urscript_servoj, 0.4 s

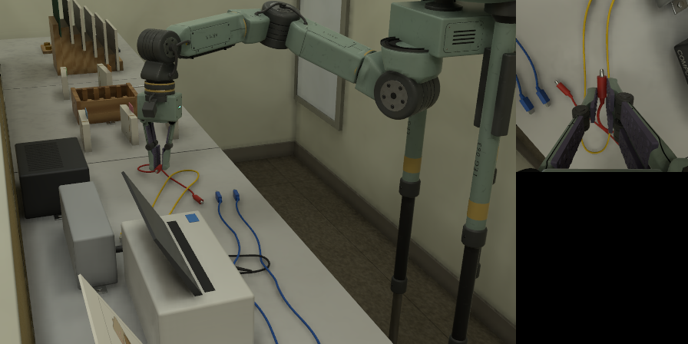R joints 63 106 -90 94 -70 83 -29, 758 -107 97, 6 11 -99, 87 -50 0, 11. Torso joints 567. Base. Camera 1047 1262 666, -32 -86 -39, -94 35 1
servoj([1.0918, 1.8503, -1.5632, 1.6346, -1.2300, 1.4517, -0.5101])
rq_move(232)
set_torso([0.567])
set_base([0.000, 0.000, 0.0000])

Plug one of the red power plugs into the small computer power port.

servoj([1.1012, 1.8569, -1.5917, 1.5876, -1.2480, 1.3549, -0.1881])
rq_move(255)
set_base([0.000, 0.000, -0.0001])
